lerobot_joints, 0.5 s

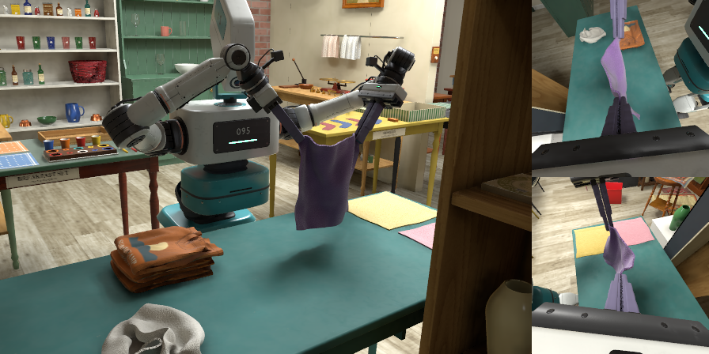R joints 109 36 -66 101 -67 80 11, 427 -9 1086, 20 61 -77, 91 -41 -9, 2. L joints 124 55 -94 87 -43 89 -50, 451 186 1067, 4 -60 -80, -100 1 -6, 3. Torso joints 210. Base. Camera 1396 -782 1350, -79 55 -29, 57 82 2
{"right_j1.pos": 109.4, "right_j2.pos": 36.3, "right_j3.pos": -66.3, "right_j4.pos": 101.4, "right_j5.pos": -66.8, "right_j6.pos": 79.8, "right_j7.pos": 11.1, "right_grip.pos": 2, "left_j1.pos": 124.3, "left_j2.pos": 55.1, "left_j3.pos": -94.3, "left_j4.pos": 87.4, "left_j5.pos": -42.8, "left_j6.pos": 88.9, "left_j7.pos": -50.2, "left_grip.pos": 2, "t1.pos": 210.4, "forward.pos": 0.0, "left.pos": 0.0, "turn_left.pos": 0.0}

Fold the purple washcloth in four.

{"right_j1.pos": 105.0, "right_j2.pos": 32.5, "right_j3.pos": -64.0, "right_j4.pos": 99.5, "right_j5.pos": -66.4, "right_j6.pos": 80.0, "right_j7.pos": -9.2, "right_grip.pos": 0, "left_j1.pos": 130.1, "left_j2.pos": 57.5, "left_j3.pos": -94.3, "left_j4.pos": 90.3, "left_j5.pos": -49.6, "left_j6.pos": 98.3, "left_j7.pos": -48.4, "left_grip.pos": 1, "t1.pos": 210.5, "forward.pos": 0.0, "left.pos": -0.1, "turn_left.pos": 0.0}
